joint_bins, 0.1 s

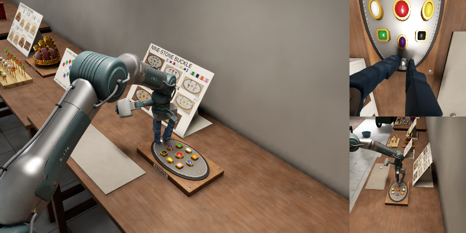R joints -10 53 68 0 60 -51, 706 124 53, -2 0 -100, -88 48 2, 21. Torso joints 158. Base. Camera -77 -452 785, 71 46 -54, 58 -81 7

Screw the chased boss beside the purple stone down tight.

128 129 127 128 128 168 44 128 128 128 128
